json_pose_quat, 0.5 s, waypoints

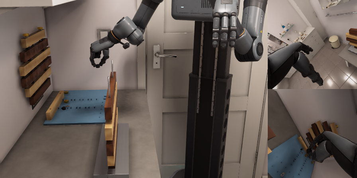R 398 -372 291, -21 -36 -91, 71 -70 11, 4, tips 16 33 123, 25 62 125, 6 44 67, -13 41 59. L 509 216 464, 0 0 -100, -94 -33 0, 96, tips 17 13 122, 29 -106 123, 6 -107 125, -18 -107 121. Camera 1424 490 627, -79 -51 -33, -54 84 -2
{"right": {"position": [0.398, -0.372, 0.291], "rotation": [0.129, 0.906, 0.366, -0.170], "gripper": 0.004, "thumb": [0.016, 0.033, 0.123], "index": [0.025, 0.062, 0.125], "middle": [0.006, 0.044, 0.067], "ring": [-0.013, 0.041, 0.059]}, "left": {"position": [0.509, 0.216, 0.464], "rotation": [0.001, -0.816, 0.579, 0.001], "gripper": 0.096, "thumb": [0.017, 0.013, 0.122], "index": [0.029, -0.106, 0.123], "middle": [0.006, -0.107, 0.125], "ring": [-0.018, -0.107, 0.121]}}

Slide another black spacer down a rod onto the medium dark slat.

{"right": {"position": [0.552, -0.266, 0.357], "rotation": [0.171, 0.765, 0.608, -0.126], "gripper": 0.000, "thumb": [0.018, 0.038, 0.122], "index": [0.025, 0.057, 0.123]}, "left": {"rotation": [0.001, -0.816, 0.578, 0.001]}}
